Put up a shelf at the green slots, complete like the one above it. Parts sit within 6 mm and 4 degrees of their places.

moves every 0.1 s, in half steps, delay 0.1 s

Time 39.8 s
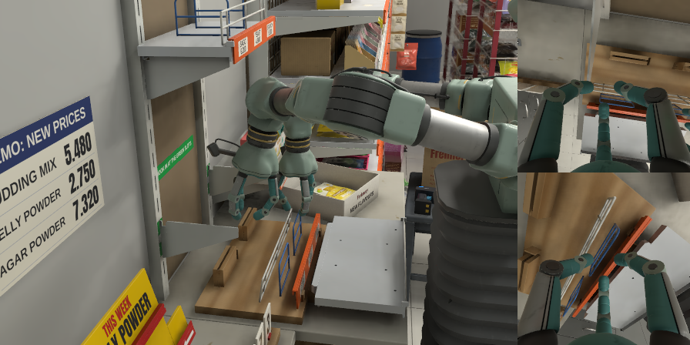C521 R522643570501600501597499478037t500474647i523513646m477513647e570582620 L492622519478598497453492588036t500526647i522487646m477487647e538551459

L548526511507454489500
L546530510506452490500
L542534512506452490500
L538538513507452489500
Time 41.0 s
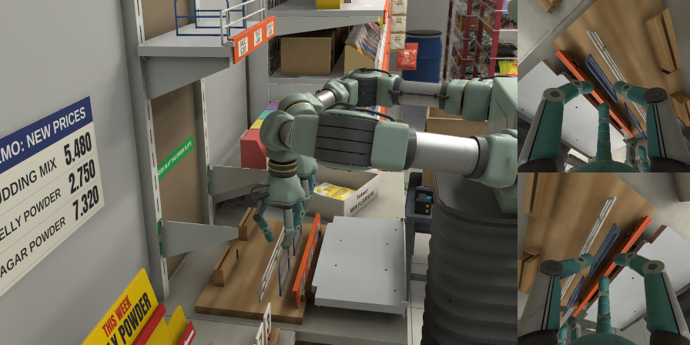C521 R522643570501600501597499478037t500474647i523513646m477513647e570582620 L511643525499600500403500525036t500526647i522487646m477487647e534566461

hold
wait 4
L501498497
hold
hold
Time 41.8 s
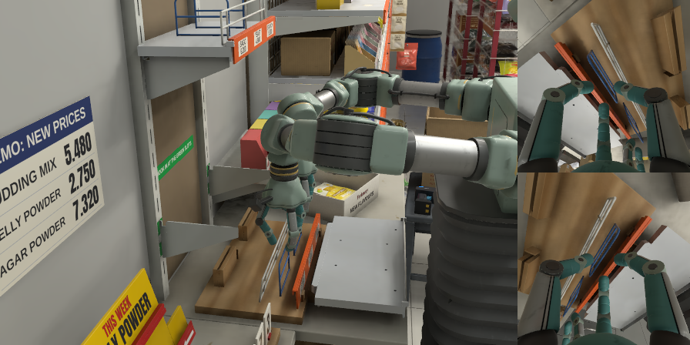C521 R522643570501600501597499478037t500474647i523513646m477513647e570582620 L511643526500600500403500523036t500526647i522487646m477487647e534567460

hold
R502510499t500504500i497498500m503498500 L502510499t500495500i497502500m504502500
R502522499498502501500t500505500i496498500m504497500 L503522501498498501500i496502500m505502500
R502534499t500505500i496498500m504497500 L503534501t500495500i496502500m505502500
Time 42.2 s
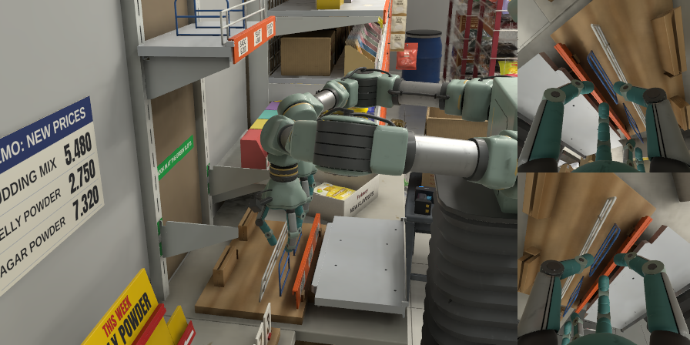C521 R521645570501600500597499478032t500477647i521512646m479512647e570583620 L511645525500600500403500523030t500522647i520488646m480488647e534568461

R502536499t500505500i496498500m504497500 L503538501t500495500i496502500m505503500
R504536500t500505500i496498500m504498500 L504538500t500495500i496502500m505503500
R504534500t500505500i496498500m505498500 L503534498t500495500i496502500m505503500
R503524498499500503500t500505500i496498500m505498500 L503524498t500495500i496503500m505503500
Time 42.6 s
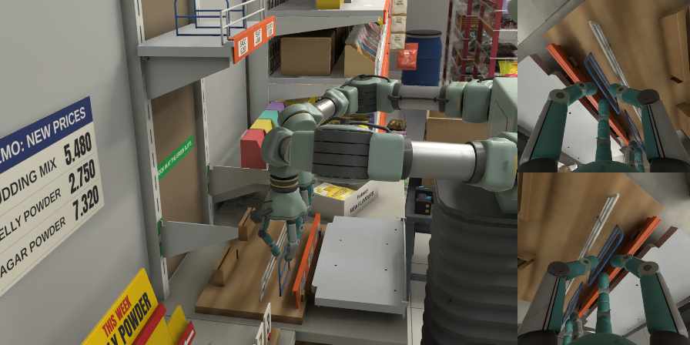C521 R522651569501600500597499477020t500483647i516510647m484509647e570587620 L511652526500600500403500522019t500517647i516491647m485491647e533572461

R502512499t500505500i496498500m505497500 Lt500495500i496503500m505503500
Rt500505500i496497500m505497500 Lt500495500i496503500m505503500
R503498501500500500500t500505500i496497500m505497500 Lt500495500i496502500m505503500
Rt500505500i496497500m505497500 Lt500495500i495502500m505503500
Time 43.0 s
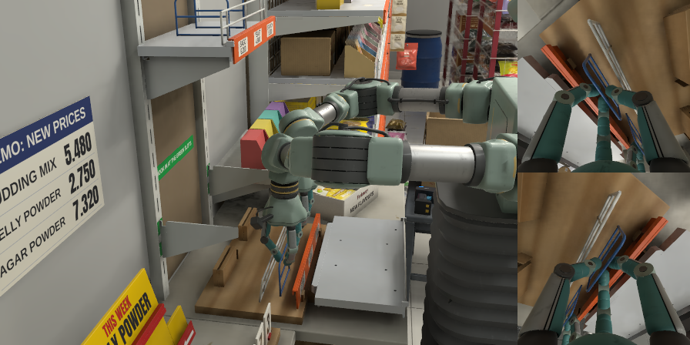C521 R522653569499600499597500477009t500489647i512507647m489506647e570589621 L511653525500600500403500522007t500510647i512494647m491495647e533573461

Rt500505500i495498500m505497500 Lt500494500i495502500m505503500
Rt500505500i495498500m505497500 Li495503500
Ri495497500m504497500 Li495503500m503502499
Rt500502499i497498499m502498498 Lt500496498i497502498m505504497
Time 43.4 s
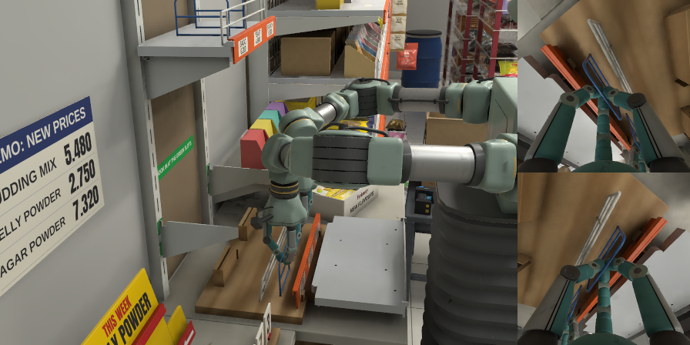C521 R521653570500600500597500477000t500493648i508505648m493504648e570589621 L511653525500600500403500522000t500507648i508495648m493496648e533573461

Rt500506497i494496497m507495496 Lt500494497i495503497m507505496
hold
R503494498 L503494501t500494497i495504497m507505496
R503478498 L503478501m507505496
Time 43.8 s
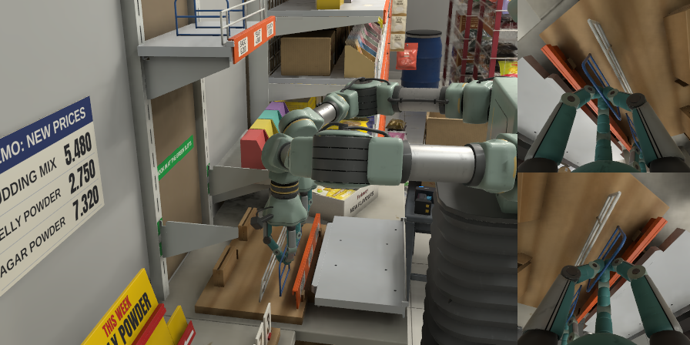C521 R522653570500600500597500477000t500494647i507504647m494504648e570588621 L511653525500600500403500522000t500506648i507496647m494496648e533573461

R503458498 L503458501
R502428499 L502428499
R504408500t500509495i490494494m511493493 L503408498501502502500t500490495i490506494m512508493
R511408496499490503500t500513493i485491490m516490489 L512406497504510502500t500486493i485509490m517510489
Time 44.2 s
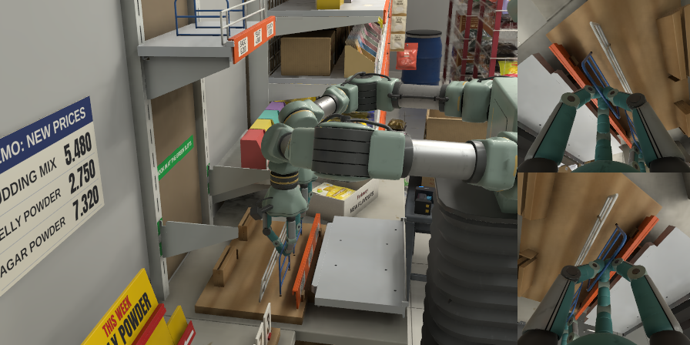C521 R522644569500600500597500477000t500494647i507504647m494504648e570582621 L511644526499600500403500522000t500506647i507496647m494496648e534567461

R521422492497480506500 L524422498505520504500
R530450487495468507500t500513493 L533452497507532505500
R536474486494460510500 L540476497510540506500m516511489e507484473
R540494486493456511500 L543494498510544506500
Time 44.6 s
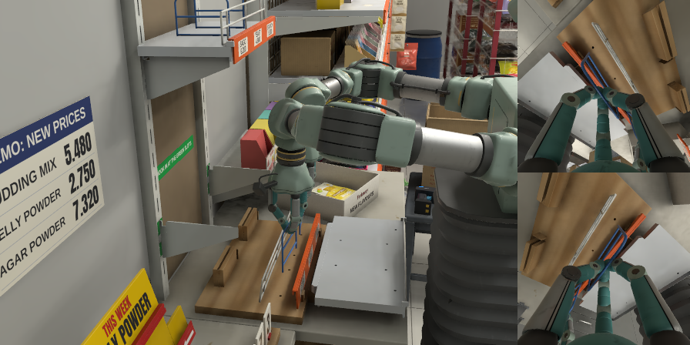C521 R525634568496600497600504492000t500495647i506504647m494504647e572576624 L515634525497600504407496537000t500505647i506496647m495496648e536561456

R542500485493456511500 L544500495511544507500
R543500482491456512500 L546500496511544507500
R543500482493456511500 L545500494513544506500
R543500482493454511500 L546500496513546506500
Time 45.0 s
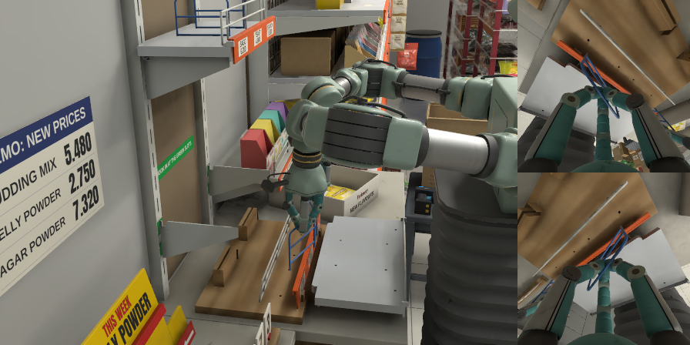C521 R532634565490599491598511517000t500495647i506504647m494504647e576578629 L523634525495599512420489559000t500505647i506496647m495496648e537561450

R542500485493454511500 L544500495513546506500
R542500485491454512500 L545500497513546506500
R542500485491456512500 L545500497511544507500
R542500485493456511500 L545500497511544507500
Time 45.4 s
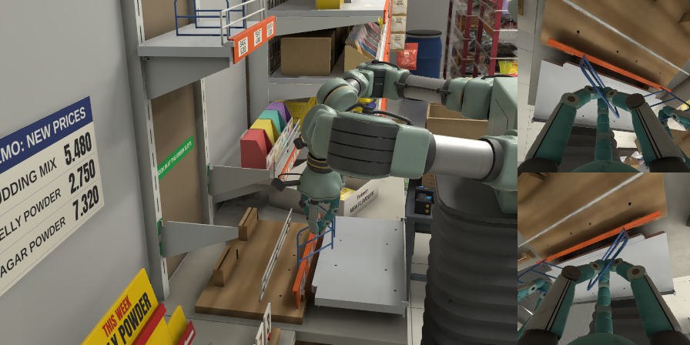C521 R539635562487598483589519542000t500495647i506504647m494504647e580580634 L530635525495598520439481577000t500505647i506496647m495496648e538563444

R541500483493456511500 L544500495511544507500
R541500483493454511500 L544500495513544506500
R541500483493454511500 L544500495513546506500
R539500484493454511500 L543500498513546506500
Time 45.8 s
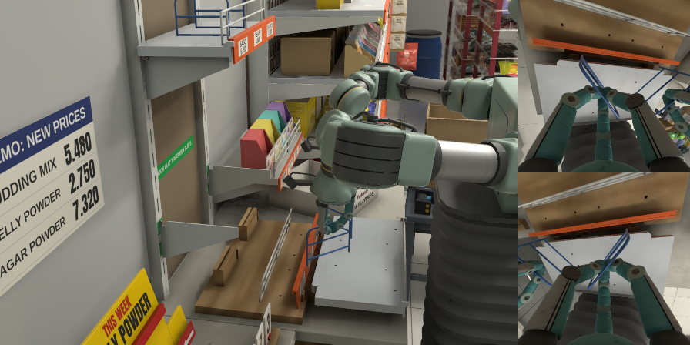C521 R545635559486596476573527563000t500495647i506504647m494504647e583582637 L537635524498596528462473588000t500505647i507496647m495496648e539565439

R539500484491456512500 L542500496511546507500
R541500483491456512500 L545500497511544507500
R542500485491456512500 L544500495514544508500
R541500483493456511500 L545500497514544508500
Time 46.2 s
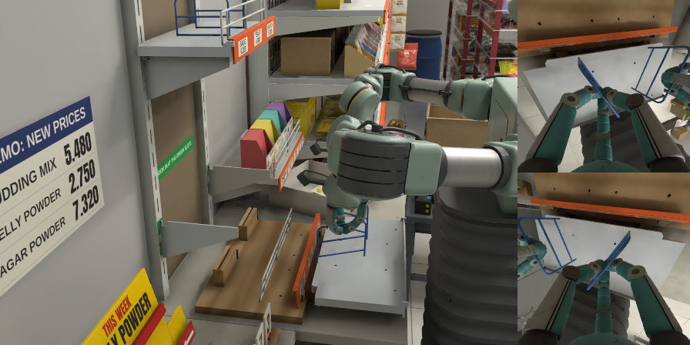C521 R552635556486593467552535578000t500495647i506504647m495504647e586584640 L544635524502594535488466593000t500505647i507496647m495496648e540567435

R541500483493456511500 L542500496513544506500e506510483
R539500484493454511500 L542500496511546507500
R538500485493456511500 L540502497511542507500
R529500490495470507500 L531500498507530505500
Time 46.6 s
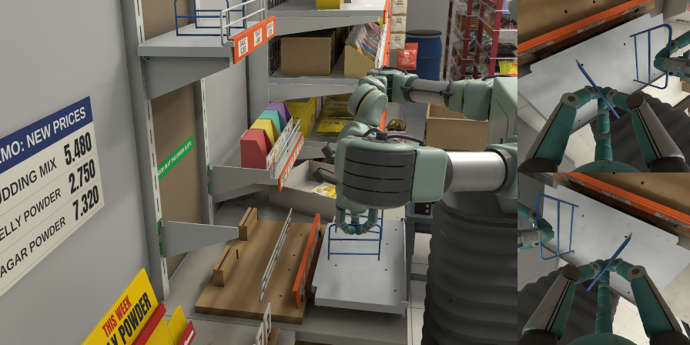C521 R558636553490591460528541587000t500495647i506504647m494504647e588586642 L551636524508591540514459590000t500505647i507496647m495496648e541568431

L518500499504516502500
R506498499498496501500
R502498499
hold
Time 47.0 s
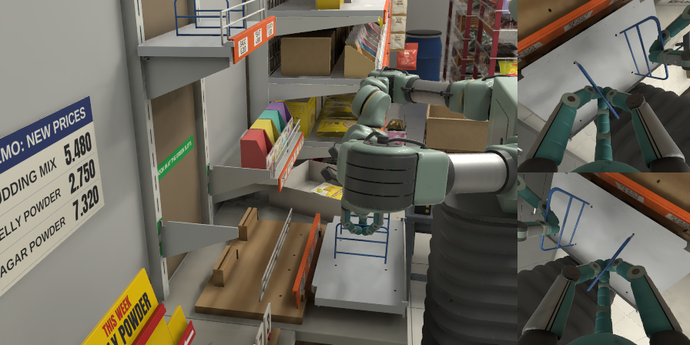C521 R560636552491590458521543588000t500495647i506504647m494504647e589587643 L553636524510591541520458588000t500505647i506496647m495496648e541569431

hold
R503500501501496502500 L502500496
R501504502501492502500 L503502494500502500500
R501512502 L503508494
